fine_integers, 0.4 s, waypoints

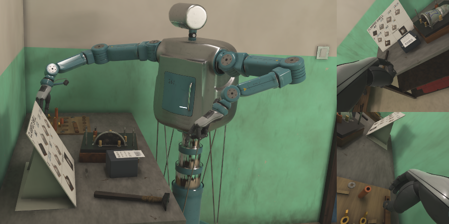R 545 -519 939, 1 0 -100, 89 45 0, 32, tips 15 23 125, 21 70 125, 4 71 125. L 379 359 988, 0 0 -100, -95 30 0, 0, tips 33 -78 95, 29 -110 121, 5 -40 64. Base. Camera 1661 1331 1535, -72 -65 -26, -68 73 6
54489,-51911,93888,16380,26745,13,3229,1519,2332,12453,2122,7047,12547,440,7073,12498,37919,35896,98782,18571,-25335,37,0,3274,-7812,9465,2910,-11019,12091,520,-3987,6427,0,0,0

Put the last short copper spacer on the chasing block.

41978,-55248,90891,14739,27682,-19,3235,1531,2305,12456,2118,7080,12545,442,7080,12495,37930,35913,98794,18573,-25340,29,0,3273,-7811,9457,2912,-10999,12098,517,-3989,6417,2,2,1
